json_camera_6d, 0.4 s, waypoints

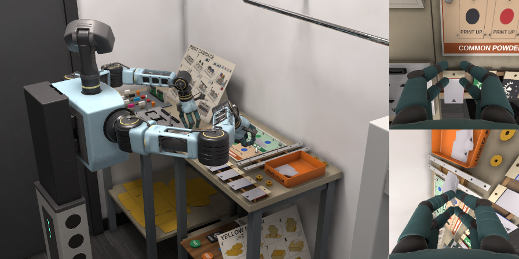R 204 36 1938, 46 43 77, -48 85 -19, 0, tips 18 -6 131, 19 8 132, -19 5 133, -19 -4 133. L -14 -19 2259, 17 85 51, 50 37 -78, 19, tips 19 18 131, 19 -18 131, -19 -18 131, -19 18 131. Base. Camera 1018, -2 -90 -44
{"right": {"position": [0.204, 0.036, 1.938], "rotation": [0.744, 0.285, -0.604, -0.483, 0.854, -0.192], "gripper": 0.000, "thumb": [0.018, -0.006, 0.131], "index": [0.019, 0.008, 0.132], "middle": [-0.019, 0.005, 0.133], "ring": [-0.019, -0.004, 0.133]}, "left": {"position": [-0.014, -0.019, 2.259], "rotation": [0.849, -0.385, 0.363, 0.502, 0.369, -0.782], "gripper": 0.019, "thumb": [0.019, 0.018, 0.131], "index": [0.019, -0.018, 0.131], "middle": [-0.019, -0.018, 0.131], "ring": [-0.019, 0.018, 0.131]}, "base": [0.000, 0.000, 0.000]}

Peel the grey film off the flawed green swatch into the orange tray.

{"right": {"position": [0.314, 0.069, 1.910], "rotation": [0.734, 0.282, -0.619, -0.479, 0.860, -0.177], "gripper": 0.000, "thumb": [0.018, 0.026, 0.109], "index": [0.019, -0.035, 0.096], "middle": [-0.019, -0.039, 0.093], "ring": [-0.019, 0.039, 0.094]}, "left": {"position": [-0.014, -0.019, 2.258], "rotation": [0.850, -0.386, 0.358, 0.498, 0.371, -0.784], "gripper": 0.019, "thumb": [0.019, 0.018, 0.131], "index": [0.019, -0.018, 0.131], "middle": [-0.019, -0.018, 0.131], "ring": [-0.019, 0.018, 0.132]}, "base": [0.000, 0.000, 0.000]}
